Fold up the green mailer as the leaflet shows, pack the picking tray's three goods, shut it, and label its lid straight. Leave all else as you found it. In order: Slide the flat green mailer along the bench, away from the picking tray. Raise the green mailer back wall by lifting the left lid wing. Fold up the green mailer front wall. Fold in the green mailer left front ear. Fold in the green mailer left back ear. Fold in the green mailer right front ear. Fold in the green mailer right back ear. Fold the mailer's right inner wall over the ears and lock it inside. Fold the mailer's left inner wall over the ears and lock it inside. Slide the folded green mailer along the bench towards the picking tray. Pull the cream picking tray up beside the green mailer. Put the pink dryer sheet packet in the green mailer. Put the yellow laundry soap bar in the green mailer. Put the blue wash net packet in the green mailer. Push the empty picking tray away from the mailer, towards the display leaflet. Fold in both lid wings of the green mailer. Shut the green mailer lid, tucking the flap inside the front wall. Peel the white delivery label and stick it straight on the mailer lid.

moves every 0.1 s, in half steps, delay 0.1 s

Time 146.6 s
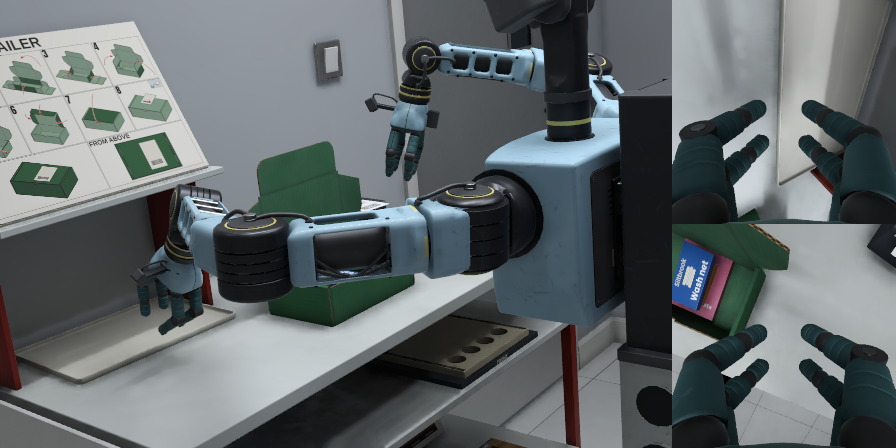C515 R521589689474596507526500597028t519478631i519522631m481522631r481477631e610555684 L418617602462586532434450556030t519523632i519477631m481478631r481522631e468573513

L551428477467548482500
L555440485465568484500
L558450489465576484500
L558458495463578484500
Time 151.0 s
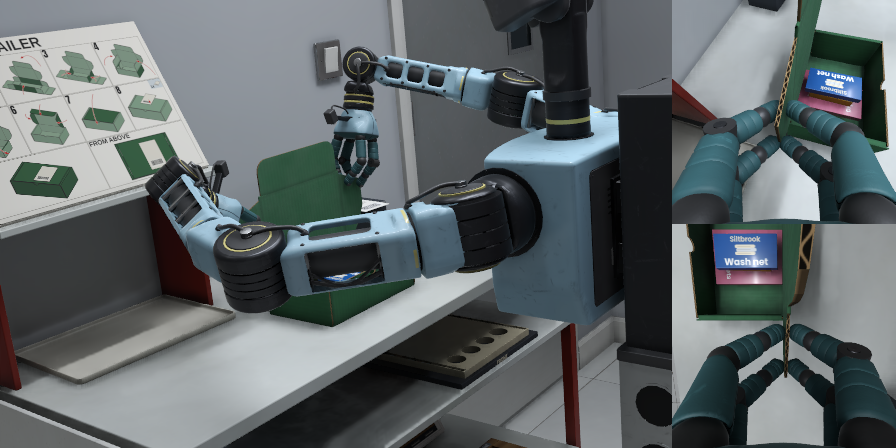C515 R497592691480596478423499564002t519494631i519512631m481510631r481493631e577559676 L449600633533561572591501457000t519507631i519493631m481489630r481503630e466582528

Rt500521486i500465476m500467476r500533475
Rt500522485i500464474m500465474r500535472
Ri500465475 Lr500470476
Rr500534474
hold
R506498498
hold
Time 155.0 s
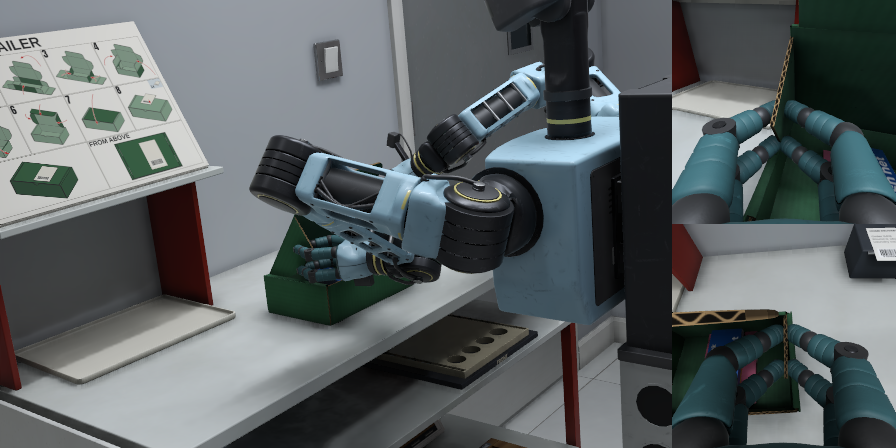C515 R509602668441561552568504573000t519494630i519509630m481509630r481494630e603551682 L474611630412506547546496588000t519506630i519493630m481490630r481502629e477562564

R519482487t500499500i500501500m500501500r500498500
R537472486498500498500t500490500i500509500m500508500r500489500
R557472513489500487500t500476501i500524501m500523500r500477501 Li500536471r500471479
R564478547479498475500t500476501i500521501m500523500r500478501
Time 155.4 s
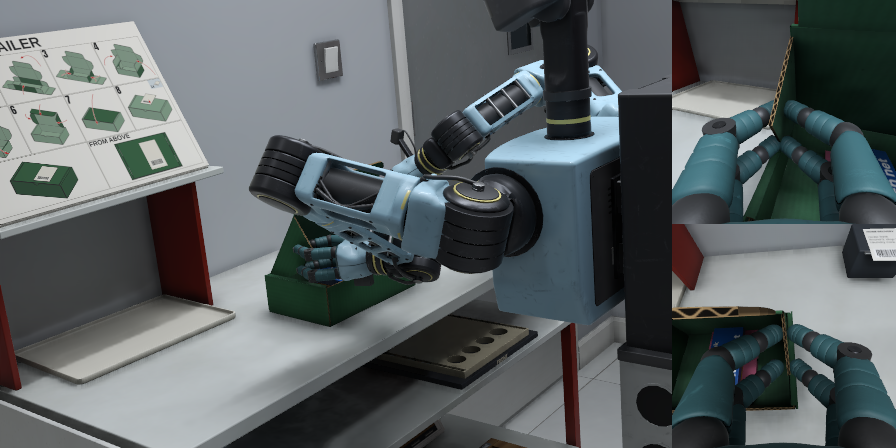C515 R512600666441562552568504573006t519490630i519512630m481514631r481490630e605550682 L474611630412506547546496588000t519506630i519493630m481490630r481502629e478561564

R561474567474490467500t500485501i500514500m500514500r500484500
R547458562476474467500
R522426539484450471500
R497400516491428476500m500499500
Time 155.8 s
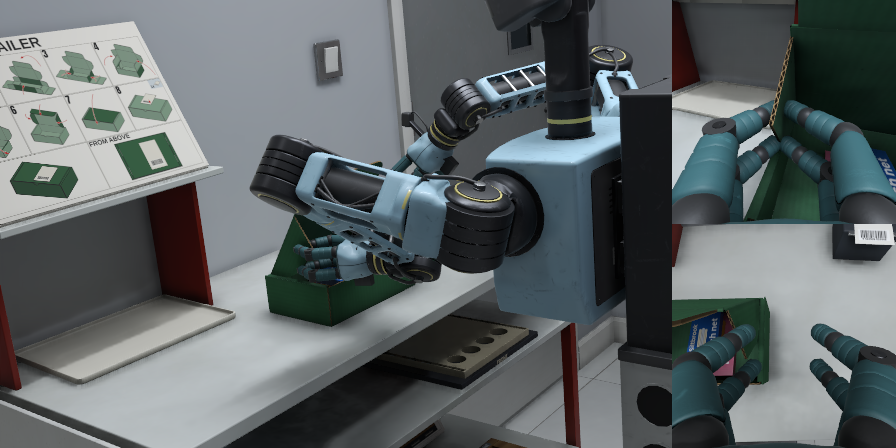C515 R523595676450577540564502576048t519468631i519532631m481533631r481469631e621554683 L474611630412506547547496588000t519506630i519493630m481490630r481502629e477561564

R478386501495414480500r500499500
R468390492497410480500e458468494
R447416481509414476500e419454490
R426448468523418471500e387446482
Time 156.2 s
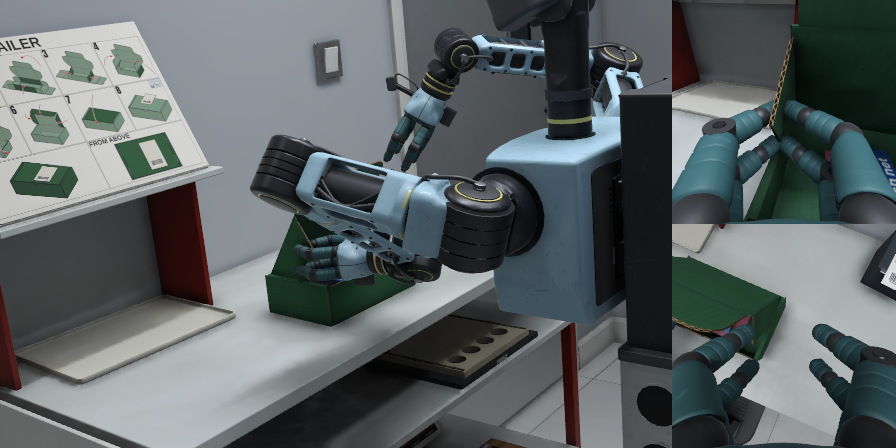C515 R520576677450586509516499599049t519467631i519532631m481532631r481468631e618549682 L474611630412506547546496589000t519506630i519493630m481490630r481502629e477561564

R408476455534422468500
R399492445540424466500
R397500441542424466500
R399506435542424468500
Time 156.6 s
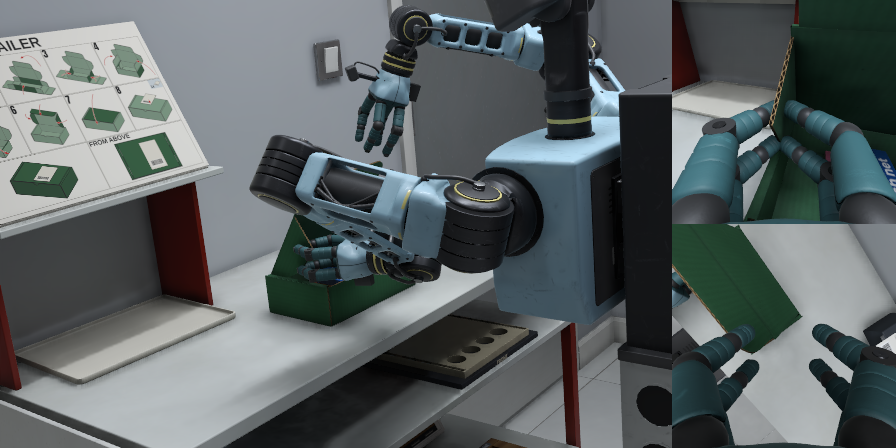C515 R504571669465594506467482593049t519467631i519532631m481532631r481468631e593541675 L474611630412506547546496589000t519506630i519493630m481490630r481502629e478561564

R400508427539430470500
R406510419533440474500 Li500536470m500535475r500472480
R413510402521462483500
R428514391507482490500
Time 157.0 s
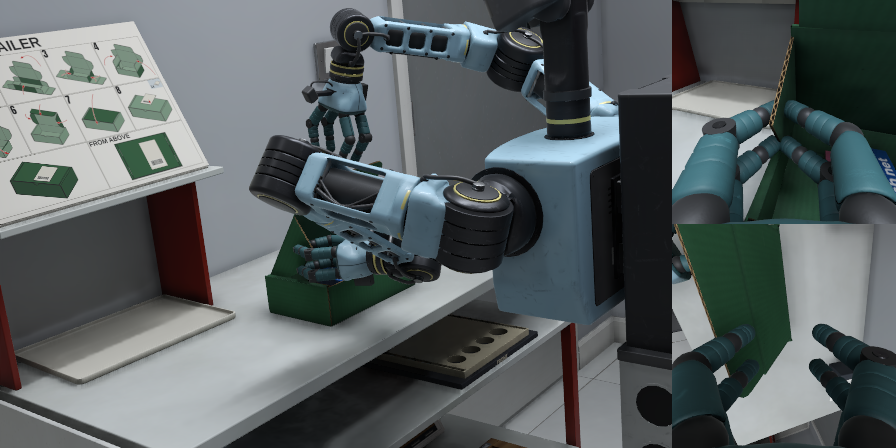C515 R487573657479597514429475566049t519467631i519532631m481532631r481468631e569540659 L474611630412506547546496589000t519506630i519493630m481490630r481502629e478561564

R469526399500494492500
R510544419493500490500e485506485
R529568448489500487500
R527586475483500483500
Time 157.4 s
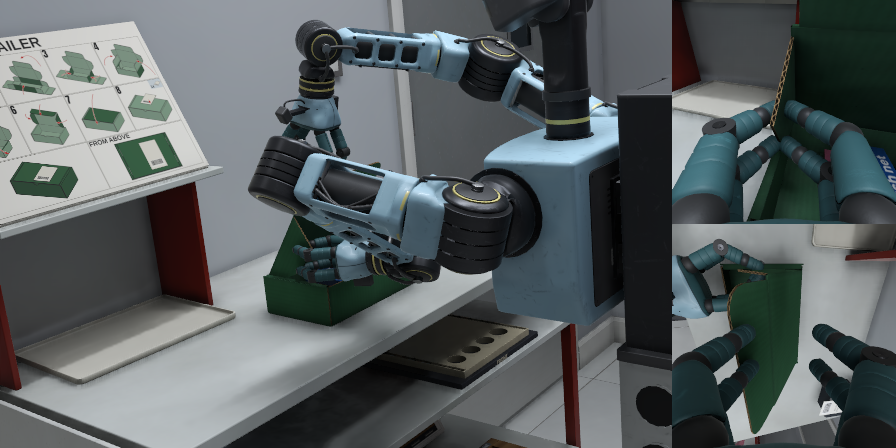C515 R481577641484598514425479562048t518468631i519532631m481532631r481468631e563541652 L474611629412506546546496589000t519506630i519493630m481490630r481502629e478561564

R504594498479500477500
R487588513477500475500t500497500 Lt500478486r500471478
R485560515483500481500t500497500
R492532508t500497500
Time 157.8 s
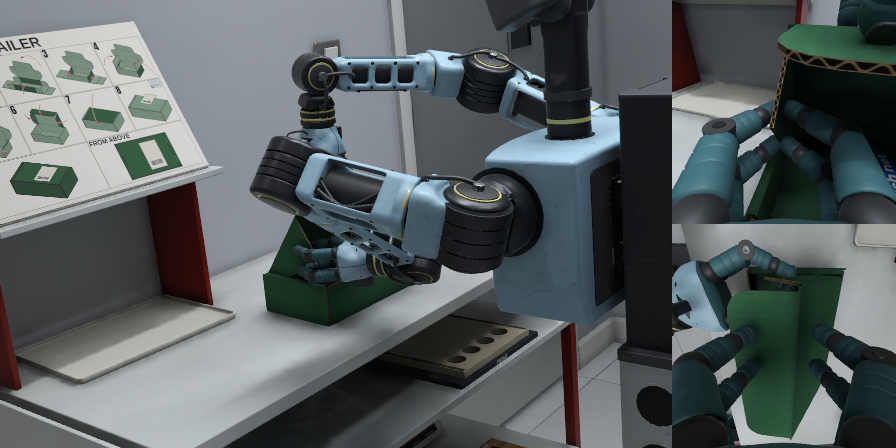C515 R483593639499600500423499564048t518468631i519532631m481532631r481468631e558550653 L474612630412506546546496589000t519506630i519493630m481491630r481503630e478562564

Rr500499501
hold
Rt500499501 Lt500477487i500537469r500471479
Lt500483491i500530479m500527483r500477485
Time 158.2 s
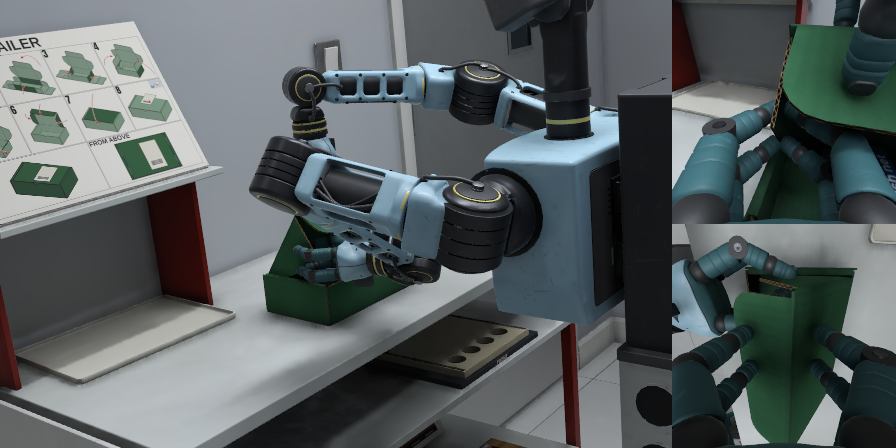C515 R483595640502600498423502564050t518466631i519532631m481532631r481468631e557551653 L474611630412506546546496589000t519506630i519493630m481491630r481503630e478562564

Rt500500501 Lt500494498i500511495m500510496r500492496
Rt500501500 L506496498t500501500i500499500m500499500r500501500e508490508
Lt500503500i500497500m500497500r500503500
Rt501502500 L512496495t500505499i500496499m500496499r500505500
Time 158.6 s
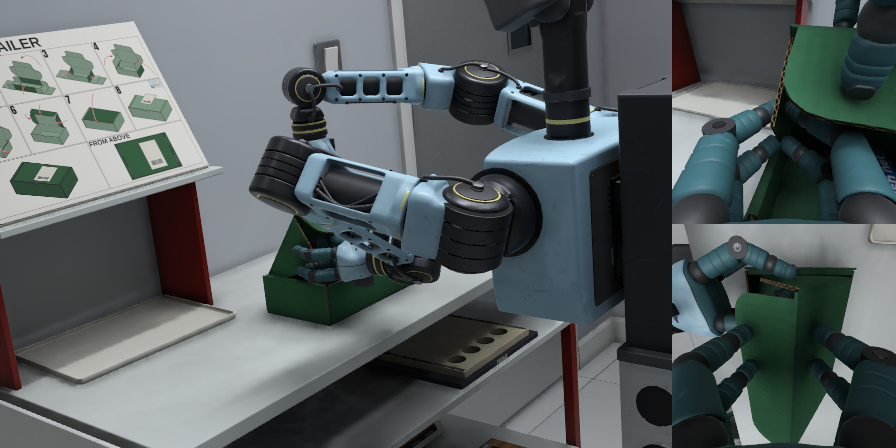C515 R482595640502600498423502564050t518466632i519532631m481532631r481467631e557551653 L474611629412506546546496589000t519507631i519491631m481488631r481504630e478560565

L537496482t500509500i500492499m500492500r500513500
L562496465t500507501m500493500r500510501e540468538
L559496447498494498500t500507501i500490500m500493501r500510501e558440545
Rt500502499 L535494432494484494500i500493500m500498501r500506501e562422533
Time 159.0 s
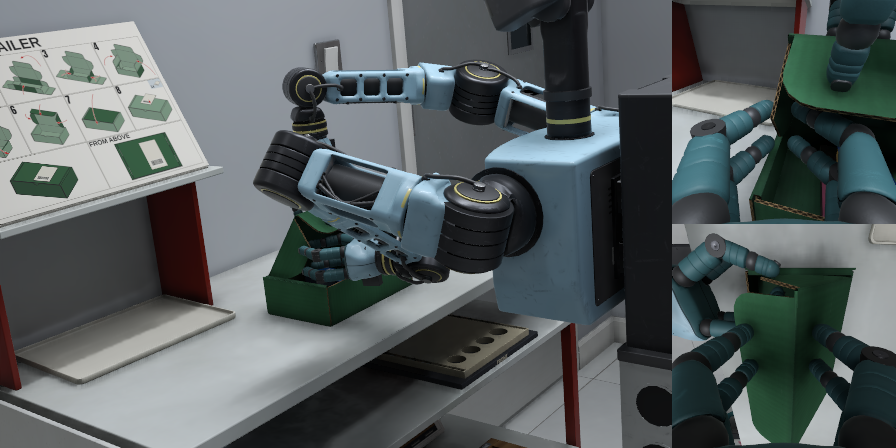C515 R482595639502600498423502564050t519466632i519532631m481532631r481467631e557551653 L481611626412506547547496588017t519516631i519482631m481481630r481514630e483556570

Rt499503499r500501500 L484494417489472487500t500503500i500497500e542418494
L439496411487466479500t500505500i500498500m500498500r500505500e522408455
L412498432484482461500t500504500e489408392
L408500467485506443500e459422330
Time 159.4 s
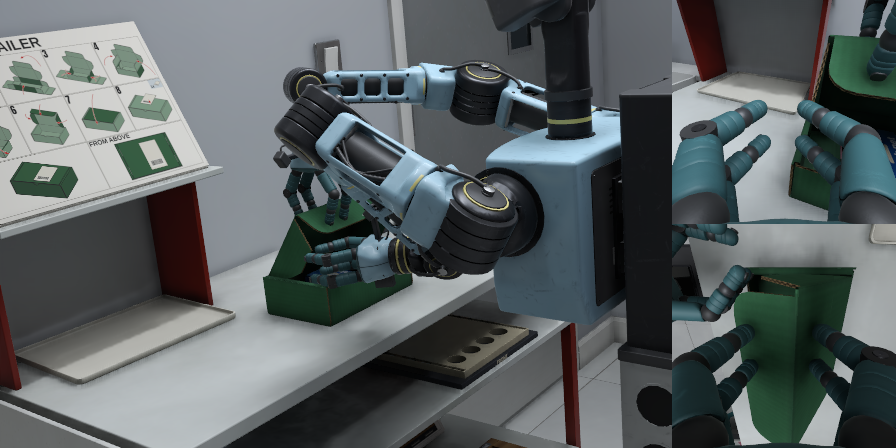C515 R483595639501600498423502564049t518467631i519532631m481532631r481467631e557551653 L477610612407516534534498594027t519521631i519478631m481479631r481520631e488540564

Rr500501500 L412502498486530427500e430470271
L419502518490544418500r500501500e421538250
L419502528492550416500e430592269
Rr500502500 L416500534494552418500e451612330
